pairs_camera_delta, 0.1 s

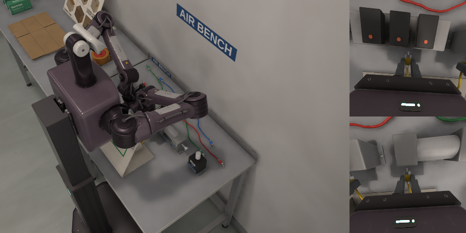R -108 75 1804, 11 55 83, 60 63 -50, 16. L -205 -23 1884, 15 52 84, 60 62 -50, 16. Base. Camera 1513, 1 -63 -78

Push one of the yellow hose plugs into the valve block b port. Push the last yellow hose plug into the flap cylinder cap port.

R: position x=+0 y=+4 z=+3 rotation rx=+1.1 ry=+1.0 rz=-0.8 grip=-16 | L: position x=+0 y=+3 z=+4 rotation rx=+1.2 ry=+1.2 rz=-0.5 grip=-16 | base forward=+0 left=+0 turn_left=+0.0
